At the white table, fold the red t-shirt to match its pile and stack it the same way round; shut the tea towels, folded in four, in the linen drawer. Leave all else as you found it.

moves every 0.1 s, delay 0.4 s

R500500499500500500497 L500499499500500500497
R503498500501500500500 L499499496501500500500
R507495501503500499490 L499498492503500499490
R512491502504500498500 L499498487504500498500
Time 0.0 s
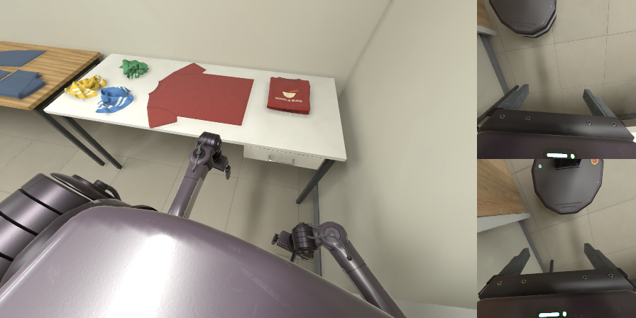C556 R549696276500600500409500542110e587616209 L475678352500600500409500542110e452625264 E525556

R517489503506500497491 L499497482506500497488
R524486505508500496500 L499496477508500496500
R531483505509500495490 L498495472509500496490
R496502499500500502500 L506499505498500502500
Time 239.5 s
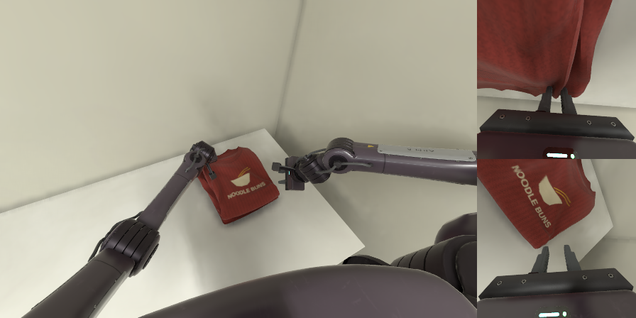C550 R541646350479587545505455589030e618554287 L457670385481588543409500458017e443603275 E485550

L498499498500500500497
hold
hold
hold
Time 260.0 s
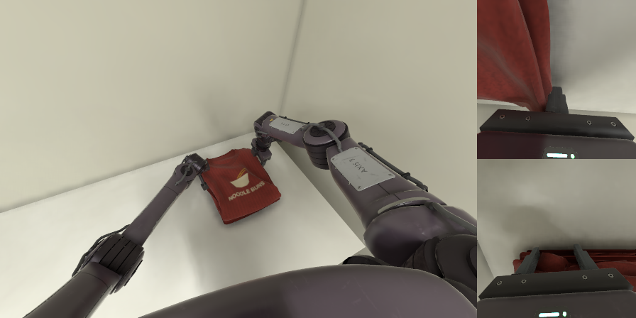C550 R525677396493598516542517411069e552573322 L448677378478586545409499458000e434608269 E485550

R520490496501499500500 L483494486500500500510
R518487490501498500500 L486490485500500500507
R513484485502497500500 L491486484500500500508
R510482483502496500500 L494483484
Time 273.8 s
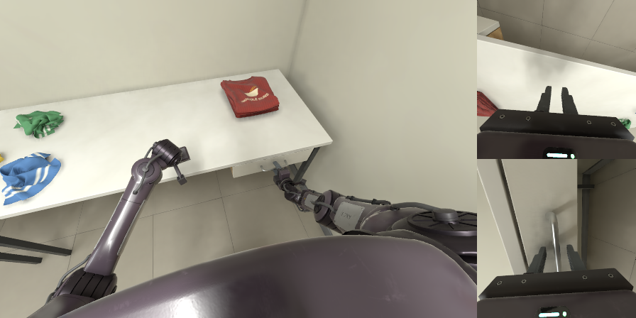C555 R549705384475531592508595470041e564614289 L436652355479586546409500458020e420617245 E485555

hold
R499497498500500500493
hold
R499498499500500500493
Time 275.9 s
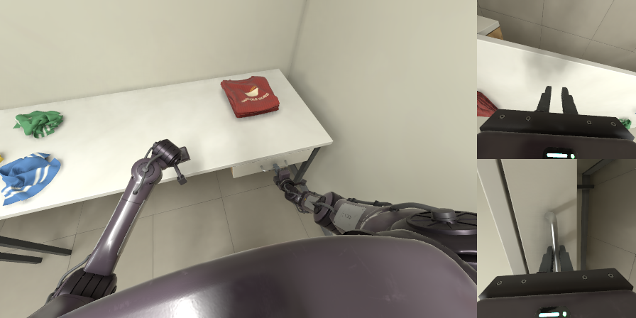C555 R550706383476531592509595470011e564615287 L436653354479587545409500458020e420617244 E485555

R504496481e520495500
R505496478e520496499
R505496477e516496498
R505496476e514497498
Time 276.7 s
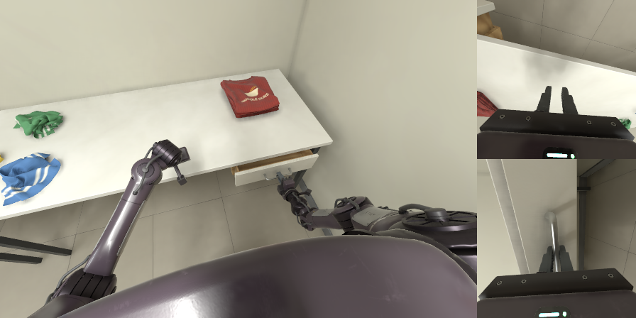C555 R553706370476531592509595470011e576613284 L436653354479587545409500458020e420617244 E485555

R505496477
R505496476
R505496476
R505496477
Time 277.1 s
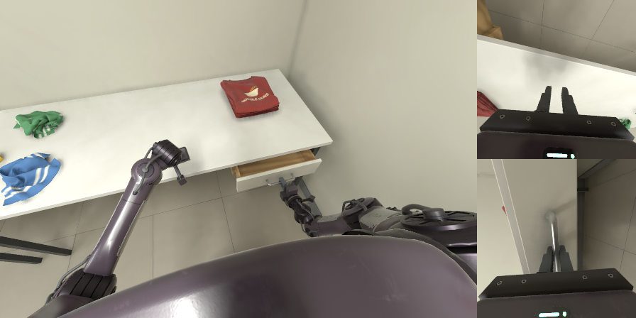C555 R555706362476531592509595470011e581612282 L436653354479587545409500458020e420617244 E485555

R505496477
R505497477
R505497476
R505497476
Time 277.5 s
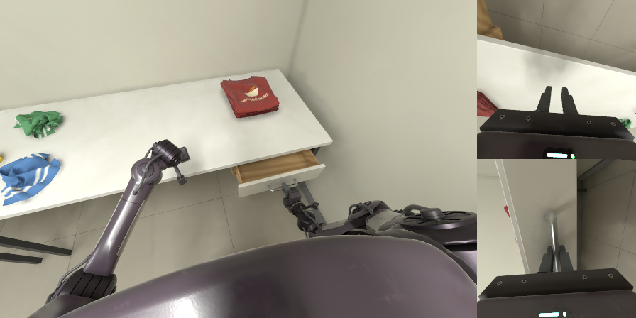C555 R557706354476532592509595470011e584611280 L436653354479587545409500458020e420617244 E485555

R505497476
R505497477
R504497479
R503497482
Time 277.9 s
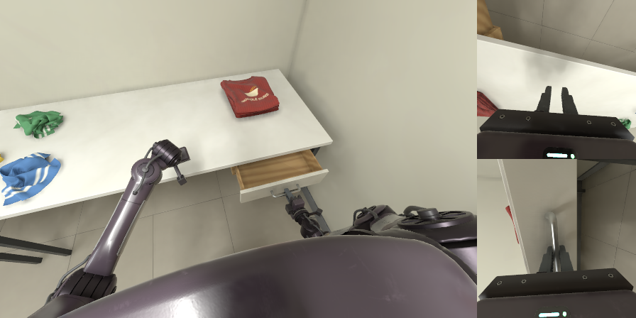C555 R560706346476531592509595470011e587612277 L436653355479587545409500458020e420617244 E485555

R502497485
R502497488
R501497491
hold
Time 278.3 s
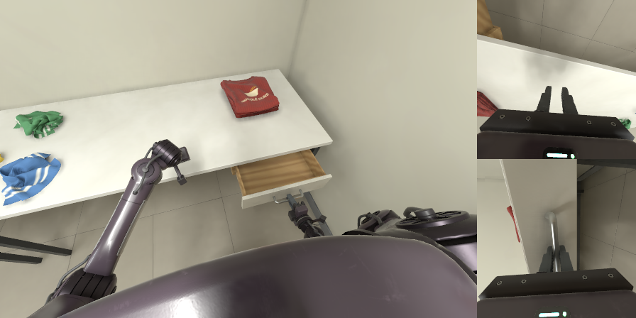C555 R562706339476531592509595470011e589612274 L436653355479587546409500458020e420617244 E485555

hold
R500497493
R501497491
R502497488
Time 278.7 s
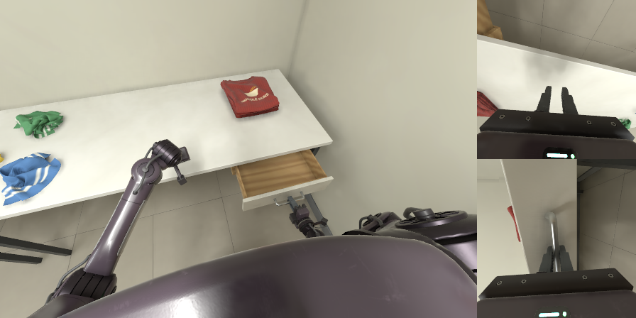C555 R562706337476531592509595470011e589612273 L436653355479587546409500458020e420617244 E485555

R502497486
R503497484
R503497482
R503497481
R503497481
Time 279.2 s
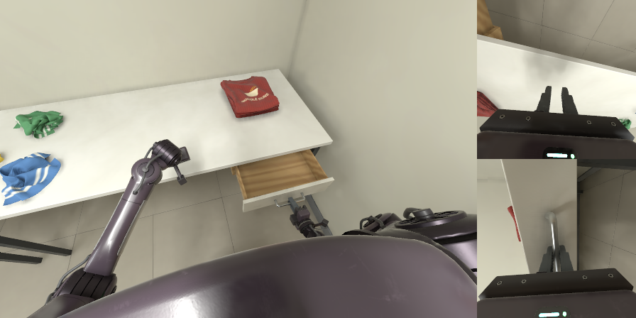C555 R563706335476531592509595470011e590612272 L436653355479587546409500458020e420617244 E485555

R503497481
R503497481
R503497482
R503497482
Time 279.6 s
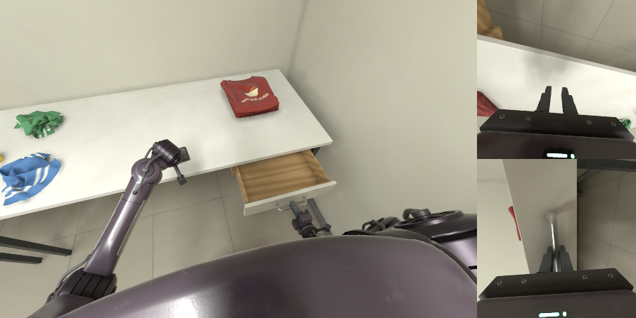C555 R564706330476531592509595470011e590612270 L436653355479586546409500458020e420617244 E485555

R503497481e505500489
R503497482e505500488
R503497483e504500490
R502497485e504500492
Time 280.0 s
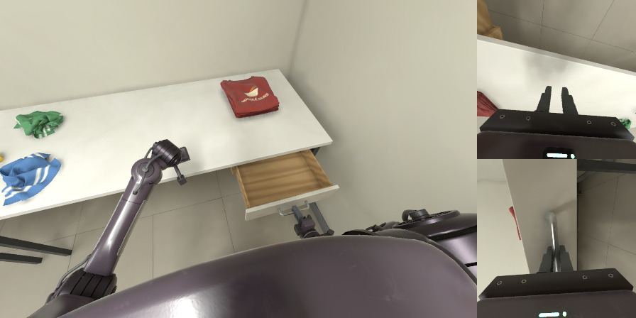C555 R566706324476531592509595470011e591613268 L436653355479587545409500458020e420617244 E485555

R501497487e504499493
R501497489e503499494
hold
R500497493
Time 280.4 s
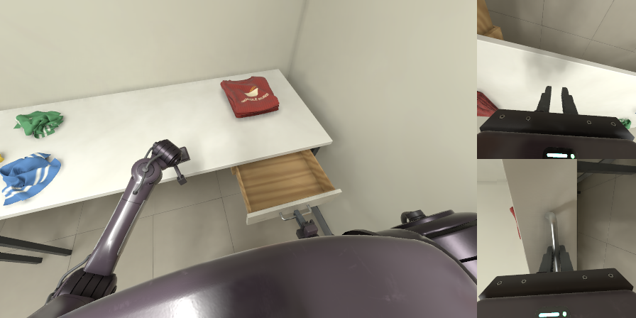C555 R567706320476531592509595470011e592613263 L436653355479586546409500458020e420617245 E485555

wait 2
R500497492
R501497490
R501497488e504499492
R502497486e504499490
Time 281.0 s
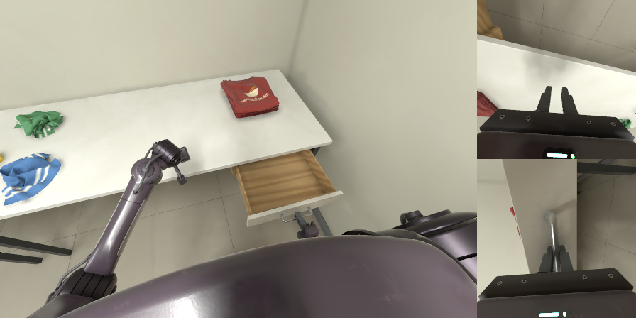C555 R567706318476531592509595470011e592613261 L436653355479587546409500458020e420617245 E485555

R502497483e503499490
R503497482e503500490
R503497482e503500490
R503497482e503499490
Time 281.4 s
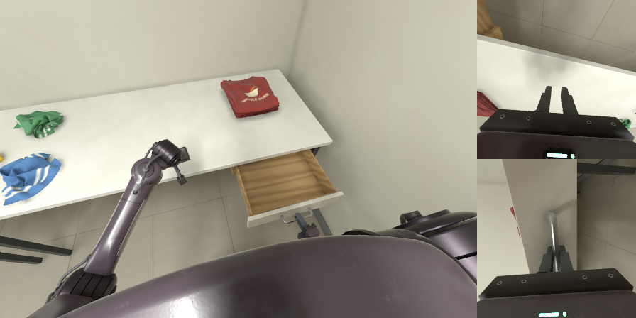C555 R568706316476531592509595470011e593613260 L436653355479587545409500458020e420617245 E485555

R502497483e502499491
R502497485e502499492
R501497487e503499493
R501497489e503499494
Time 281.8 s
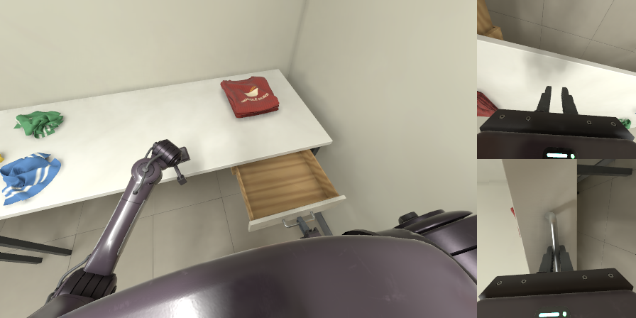C555 R569706312476531592509595470011e593613256 L436653355479587545409500458020e420617245 E485555

Re502499496
R500497493
hold
hold
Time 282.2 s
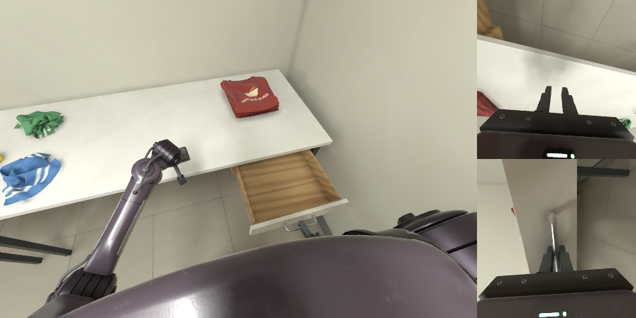C555 R570706308476531592509595470011e593613252 L436653355479586546409500458020e420617245 E485555

R500497492
R500497491
R501497489499500500500e508496495
R501497488498500500500e511494495
R502497486498500500500e510493495
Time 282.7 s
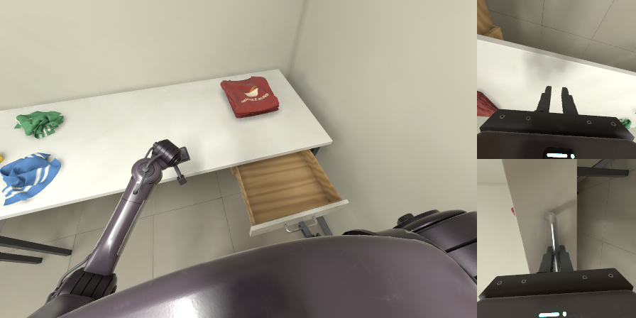C555 R570706307476531592509595470011e594613251 L436653355479586546409500458020e420617245 E485555

R502496485497500500500e510492495
R502496484497500499500e510491495
R502496484498500500500e509492495
R502495484498500500500e509493495
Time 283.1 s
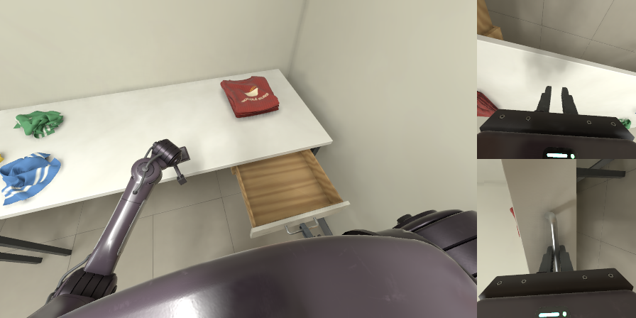C555 R571706305476533591509594468011e595612250 L436652355479587545409500458020e420617245 E485555

R502495484497500500500e510492495
R501495486498500500500e509492495
R501495488499500500500e507494495
R500494489499500500500e506494496
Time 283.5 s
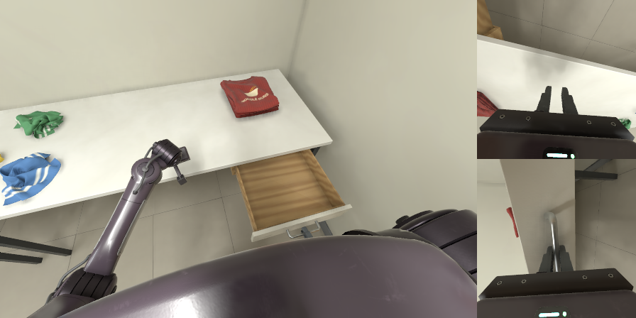C555 R572706300476537590510593465011e598609248 L436652355479586545409500458020e420617245 E485555

R500494490e505494496
Re504496497
hold
hold
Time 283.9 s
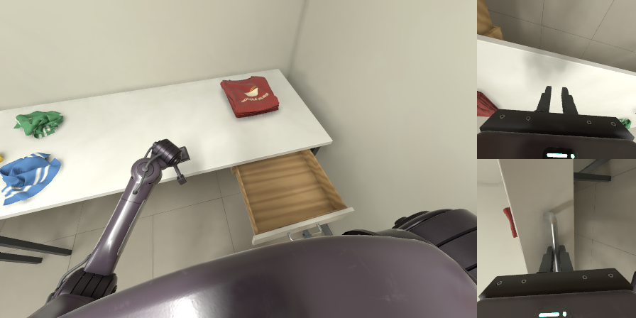C555 R573706297477540589511592461011e601607246 L436652355479587545409500458020e420617245 E485555

hold
R500494496
R500494499500500501528
hold
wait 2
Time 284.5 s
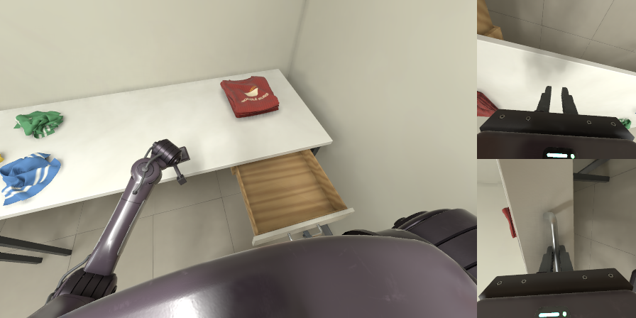C555 R573706297477541588511591461011e601607245 L436652355479587545409500458020e420617244 E485555

R499500498500499500500
hold
R499500499500500500500
hold
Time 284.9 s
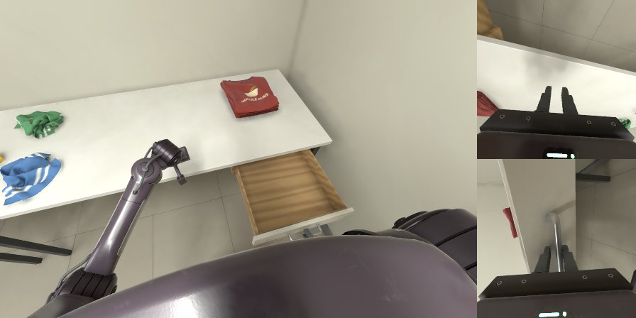C555 R573705298477540588511591461030e603606247 L436652355479586546409500458020e420617246 E485555

hold
hold
hold
R499500499
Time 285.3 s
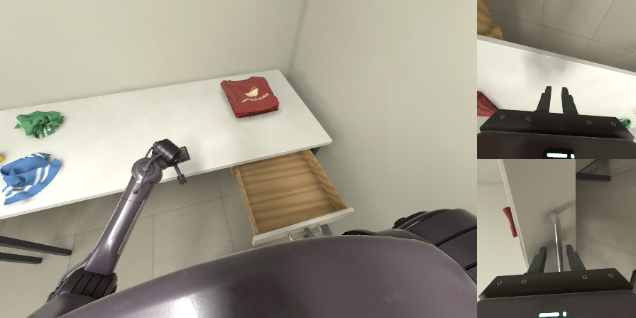C555 R573705298476541588511591461039e603606247 L436652356479586546409500458020e420617246 E485555

hold
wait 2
R501497495e502497493 L497499495500501500500
R502494489500500500504e504494489 L495498491500502501503
R503490482e506492488 L493497486500503502500
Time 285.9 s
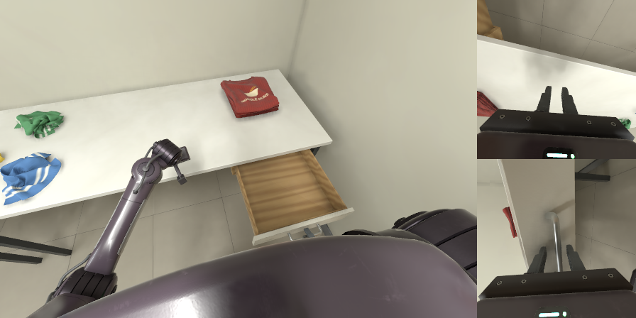C555 R573705298476541588511591461039e602606246 L436652356479586546409500458020e420617246 E485555

R503486478500500500500e510488488 L492497482499505502504
R498478479496502502500e520478490 L490497478499506502500
R492470483492503504500e528468496 L488497475499507502500
R486466488490504504500 L488497474499507503500
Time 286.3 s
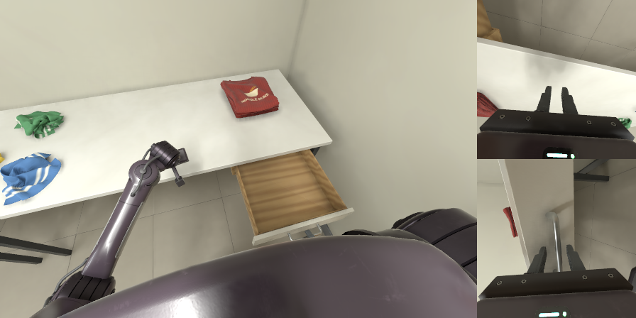C555 R574704295476541588511591461039e603605244 L435652353479586546408499460020e420617244 E485555

R483466493490504504500 L488497474499507503505
R482466499490504505500 L487496474499507503500
R483467504489504505500 L487496474499507503500
R486469513490504504500 L487497473499507503500
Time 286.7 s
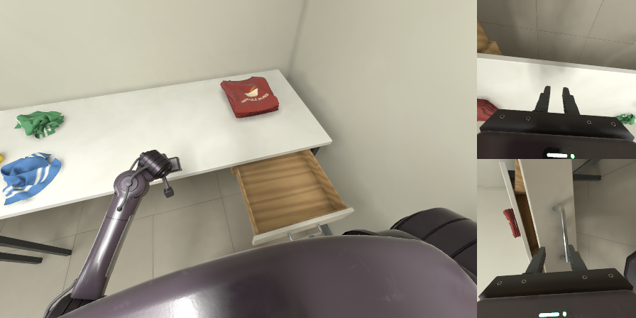C555 R572694287478547585506588453043e612595240 L430651344481586547405495469024e419619235 E485555

R488471520491504503500 L488497473499507503504
R489472524492504503500 L488496474499507503500
R489473525492504503500 L488496474498507503500
R489474526491504503500 L488497474498507503500
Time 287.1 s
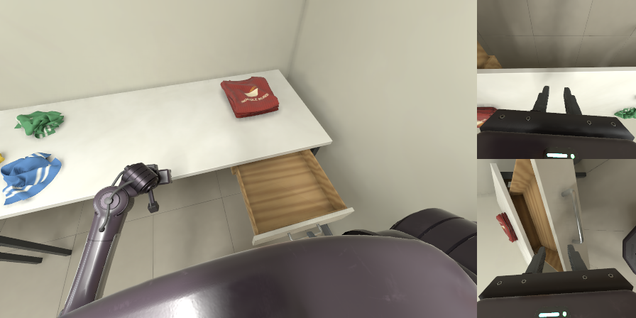C555 R565679288480560577497579438043e621582248 L425650333482586548402490480029e420621223 E485555

R489474526491504503500 L487497474499507503504
R489475527492504502500 L487497473499507503500
R490477528493505502500 L488496473499508503500
R490479530493505502500 L488496474499507503500
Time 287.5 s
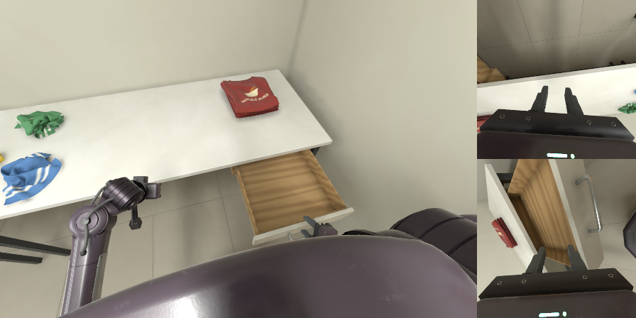C555 R560667298482569570490570429043e625570259 L420648321483586548401485491033e426622212 E485555

R490481531493505503500 L487497474499507502505
R490481531493505503500 L487497474499507503500e548502518
R492482529493504502500 L489497476498506503500e544502525
R497489517496503500500 L493498484499504502500e516501516
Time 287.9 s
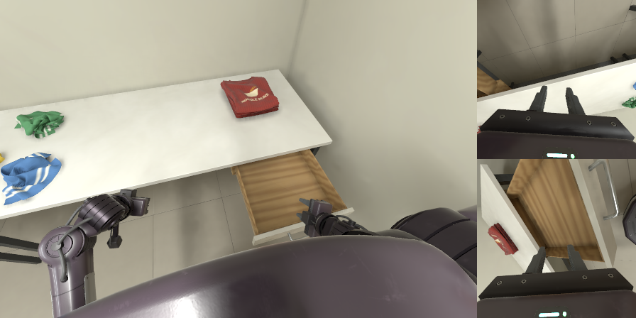C555 R556657311484577562482560422043e626556272 L415647310485586549402481503037e437622205 E485555

R500496504 Le486501498
Le470500488
Le465498485
Le464496484
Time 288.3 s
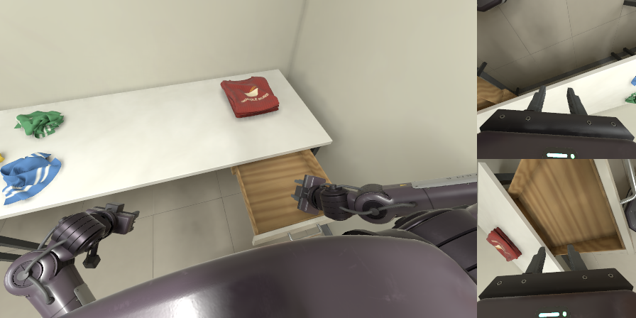C555 R552649325485581556475552418043e623542278 L410645299486586548404477513042e455623210 E485555

Le464493484
Le464491484
L500500499e463489485
Le463487487
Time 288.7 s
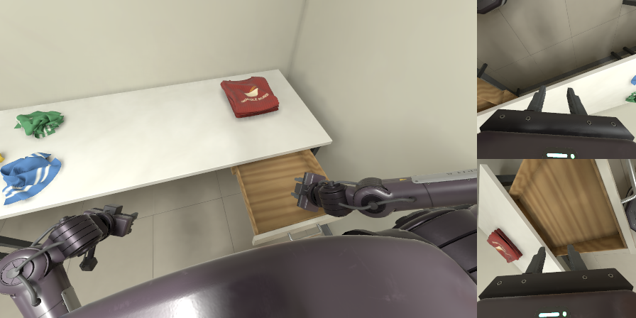C555 R552649325486582556475551418043e623541278 L409645299486586548404477514042e445623206 E485555

Le463484489
Le463482491
Le464480493
Le465479494
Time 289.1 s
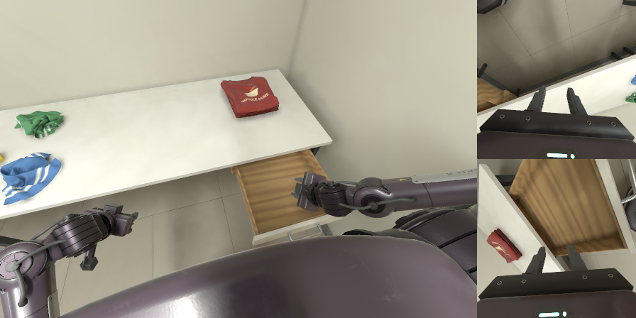C555 R552649325486582555475551418043e623541278 L409645299486586548404477514042e429619198 E485555

Le466477496
R498497504499501501500 L498499494500502500500e475479493
R495492513497502501500 L494498487499503501503e488484486
R495489516496502501500 L494498485499504502500
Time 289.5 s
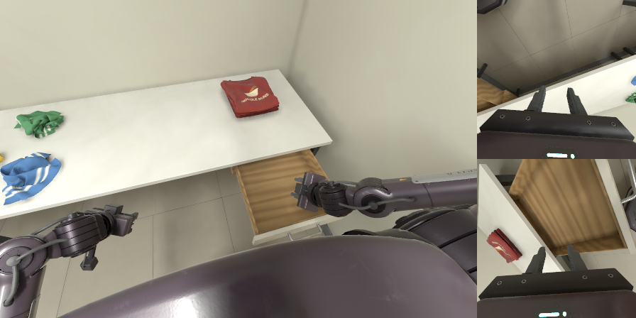C555 R552649325486582556475551418043e624541278 L410645299486586548404477514042e413611194 E485555

R497490513497502501500 L495498488500503501500
R499494508498502500500 L497498492500502501500
R500498503499501500500 L498499496500501501503
hold
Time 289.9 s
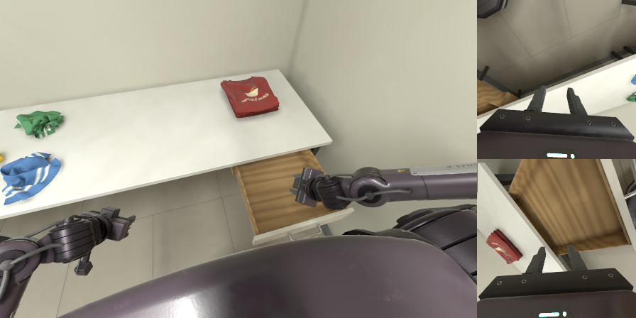C555 R551647329486583553473549417043e624542278 L408645295487587548404476517042e403603190 E485555

hold
hold
hold
hold
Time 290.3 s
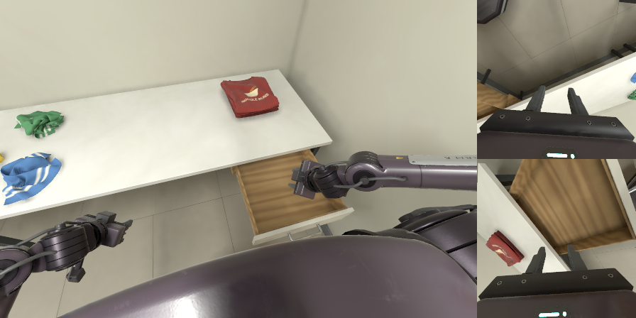C555 R550645332486585551471546416043e624545277 L407645293487587548405475519045e403600186 E485555

hold
R501499499 L501500499
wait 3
B500502500
B501509500
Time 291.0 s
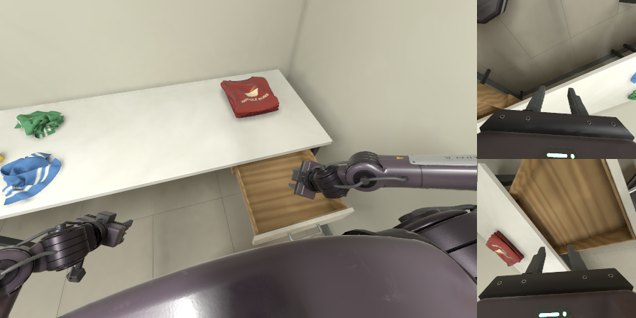C555 R551645332486585551471546416043e624545277 L407645293487587548405475519045e404600186 E485555

B502518500
L497501498500500499500 B502526500
B503534500
B504542500
B504548500
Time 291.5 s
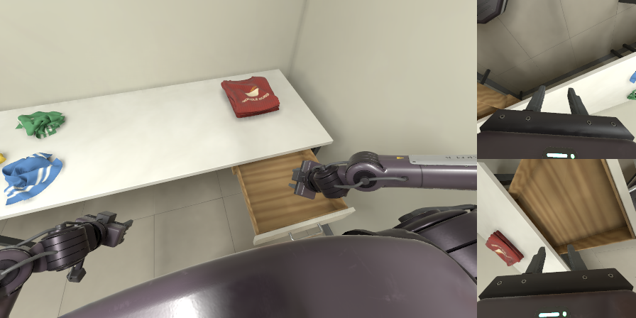C555 R550645332486585551471546416043e624545277 L406644293486587548405474519045e403600185 E485555

B504553500
B505558500
B506561499
B506563499
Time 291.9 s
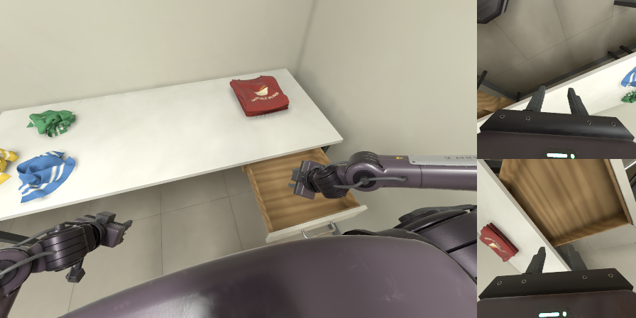C555 R550645332486585551471546416043e626545277 L406645293487587548405475519045e406600186 E485555

B506564500
B506564500
B505563500
B505561500
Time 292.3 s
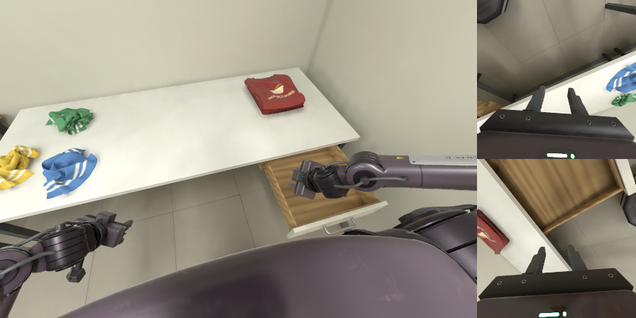C555 R551645332486585551471546416043e627545278 L407645293487587548405475519045e407600186 E485555

B505557500
B505552500
B504546500
B504540500
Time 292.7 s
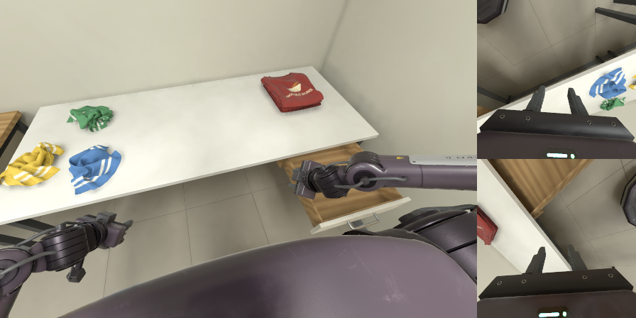C555 R551645332487585551471546416043e628545277 L407645293487587548405475519045e407600186 E485555

B503533500
B502525500
B501516500
B501507500
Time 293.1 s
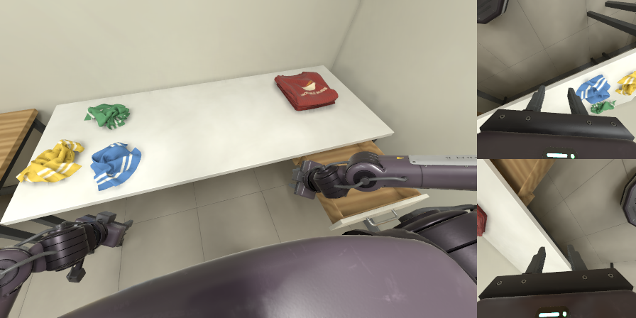C555 R551645332487585551471546416043e628545277 L407645293488587548405476519045e407600186 E485555

B501504500
B504507500
B509514500
B513521500
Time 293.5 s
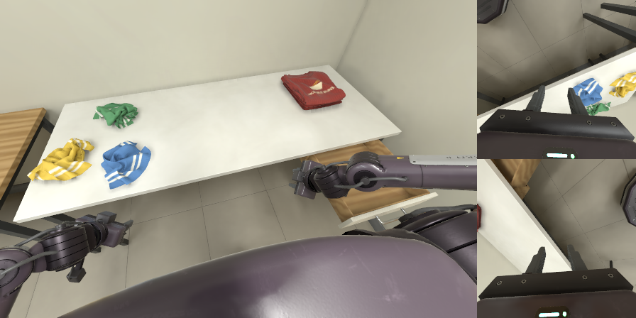C555 R551645332487585551471546416043e626544277 L408645293488587548405476519045e405600186 E485555

B517529500
B521535500
B524540500
B526544500
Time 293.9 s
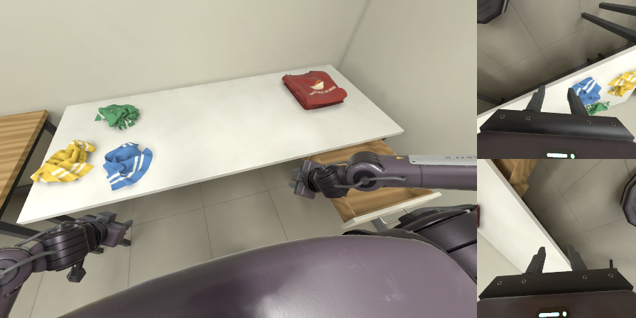C555 R550645332486585551471546416043e623545277 L406644293487587548405475519045e403600186 E485555

B529548499
B531552499
B533556500
B535558500
